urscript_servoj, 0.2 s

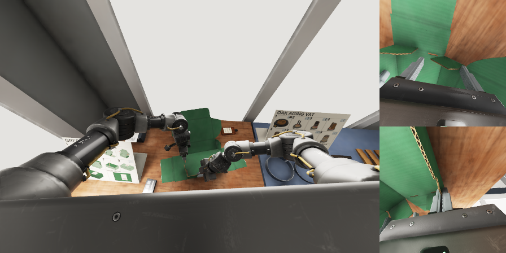R joints 44 29 -102 104 -37 -30 43, 287 -67 64, -6 43 -90, -99 -13 0, 2. L joints 61 1 -105 73 -66 -24 79, 430 24 81, 0 0 -100, 99 14 0, 88. Torso joints 945. Base. Camera 119 -3 847, 54 -3 -84, -5 -100 0
servoj([0.7645, 0.5083, -1.7731, 1.8090, -0.6425, -0.5302, 0.7508]) # right
rq_move(249) # right
servoj([1.0577, 0.0218, -1.8280, 1.2755, -1.1590, -0.4173, 1.3754]) # left
rq_move(50) # left
set_torso([0.945])
set_base([0.000, 0.000, 0.0000])

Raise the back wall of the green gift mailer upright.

servoj([0.7635, 0.5025, -1.7747, 1.8008, -0.6481, -0.5336, 0.7573]) # right
rq_move(254) # right
servoj([1.0494, 0.0333, -1.8153, 1.3826, -1.2103, -0.4620, 1.4708]) # left
rq_move(51) # left
set_base([0.000, 0.000, 0.0001])
